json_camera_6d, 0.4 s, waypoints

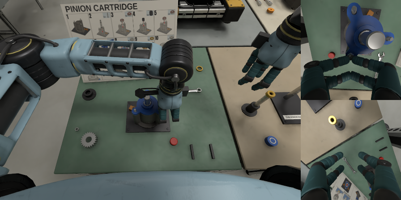R 285 -64 413, 0 49 87, -49 76 -43, 34, tips 19 -25 131, 19 25 131, -19 25 131, -19 -25 131. L 51 33 485, 0 49 87, -8 -87 49, 3, tips 19 9 109, 19 -10 109, -19 -5 107, -19 5 107. Base. Camera 544, 0 -49 -87
{"right": {"position": [0.285, -0.064, 0.413], "rotation": [0.873, 0.427, -0.236, -0.488, 0.760, -0.429], "gripper": 0.034, "thumb": [0.019, -0.025, 0.131], "index": [0.019, 0.025, 0.131], "middle": [-0.019, 0.025, 0.131], "ring": [-0.019, -0.025, 0.131]}, "left": {"position": [0.051, 0.033, 0.485], "rotation": [-0.997, 0.066, -0.040, -0.077, -0.868, 0.491], "gripper": 0.003, "thumb": [0.019, 0.009, 0.109], "index": [0.019, -0.010, 0.109], "middle": [-0.019, -0.005, 0.107], "ring": [-0.019, 0.005, 0.107]}, "base": [0.000, 0.000, 0.000]}

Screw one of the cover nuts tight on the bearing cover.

{"right": {"position": [0.284, -0.065, 0.413], "rotation": [0.873, 0.426, -0.238, -0.488, 0.760, -0.429], "gripper": 0.033, "thumb": [0.019, -0.025, 0.131], "index": [0.019, 0.025, 0.131], "middle": [-0.019, 0.025, 0.131], "ring": [-0.019, -0.024, 0.131]}, "left": {"position": [0.043, 0.047, 0.477], "rotation": [-0.601, -0.697, 0.391, 0.799, -0.523, 0.298], "gripper": 0.000, "thumb": [0.019, -0.002, 0.099], "index": [0.019, 0.009, 0.093], "middle": [-0.019, 0.009, 0.093], "ring": [-0.019, -0.009, 0.093]}, "base": [0.000, 0.000, 0.000]}
